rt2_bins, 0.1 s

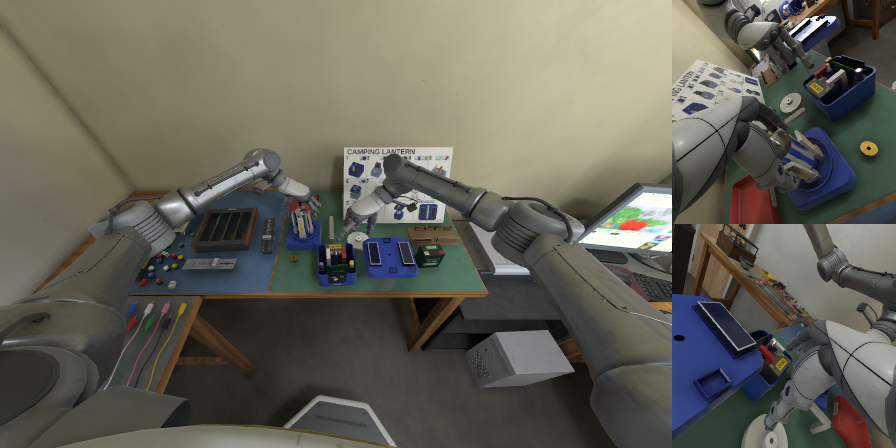R 627 16 121, -13 20 -97, -51 83 24, 74, tips 9 -10 133, 17 112 134, 6 47 80, -11 43 72. L 698 216 120, 0 1 -100, -15 99 1, 70, tips 12 -8 134, 26 -94 135, 7 -94 135, -11 -44 68. Base. Head 8 46. Camera 138 12 683, 69 10 -72, 14 -99 0

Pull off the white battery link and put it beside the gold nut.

0 128 128 128 128 128 128 74 128 128 128 128 128 128 128 128 128 128 128 128 128 128 137 128 128 128 83 128 128 128 128 128 128 128 128 128 128 128 128 128 128 128 128 128
